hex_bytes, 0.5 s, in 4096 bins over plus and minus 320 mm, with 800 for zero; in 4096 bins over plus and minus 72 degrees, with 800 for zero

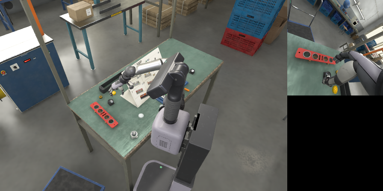R -166 923 862, 0 100 0, -99 0 -13, 59, tips 13 3 105, 20 75 105, 6 75 105, -8 34 55. Base. Camera 1915, 1 74 68, 100 -1 0

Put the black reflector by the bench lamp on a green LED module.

7C381B8D68027F9A33453800800800800800800800800800800800800800800800
